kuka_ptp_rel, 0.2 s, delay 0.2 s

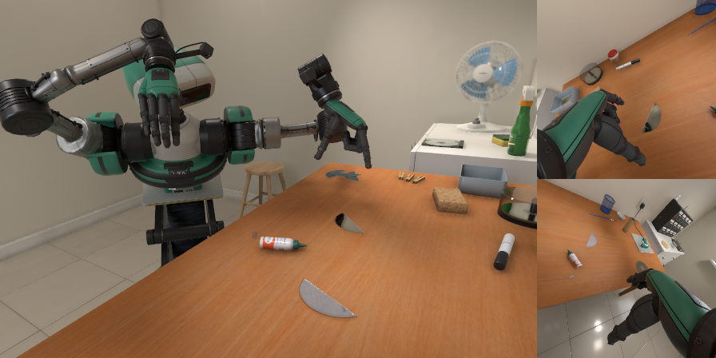R joints 145 21 -71 100 -97 107 -104, 524 13 968, 0 0 -100, 100 0 0, 96, tips 15 -12 123, 21 106 124, 4 106 125, -13 107 122, -28 104 102. L joints 126 79 -63 113 73 -109 80, 547 385 890, 6 -17 -98, -63 -77 10, 72, tips 15 12 123, 15 -105 124, 6 -43 75, -10 -40 66, -22 -39 59. Torso joints 23. Camera 1221 48 1077, -93 22 -30, 24 97 -3

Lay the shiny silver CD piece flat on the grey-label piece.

R: PTP_REL {A1 1.01, A2 0.03, A3 -0.48, A4 -0.34, A5 0.64, A6 -0.32, A7 -0.10}
L: PTP_REL {A1 6.64, A2 -0.40, A3 -7.81, A4 0.06, A5 -0.85, A6 0.82, A7 3.69}
L: GRIP(71.9)
SET_torso({t1 -1.9})
